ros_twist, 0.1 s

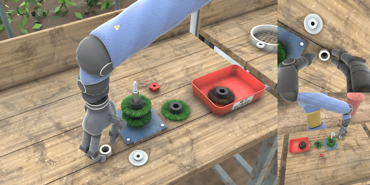R 740 67 32, 1 0 -100, -21 98 0, 47, tips 0 -35 177, 15 34 178, -15 34 178. Base. Camera 245 348 746, 56 -49 -67, -68 -73 -4

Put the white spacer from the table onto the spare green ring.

twist: {linear: {x: -0.004, y: -0.001, z: -0.010}, angular: {x: 0.00, y: 0.00, z: 0.00}}
gripper: {position: 0.047}
thumb: {thumb_x: 0.000, thumb_y: 0.000, thumb_z: 0.000}
index: {index_x: 0.000, index_y: 0.000, index_z: 0.000}
middle: {middle_x: 0.000, middle_y: 0.000, middle_z: 0.000}
cmd_vel: {linear: {x: 0.000, y: 0.000}, angular: {z: 0.00}}
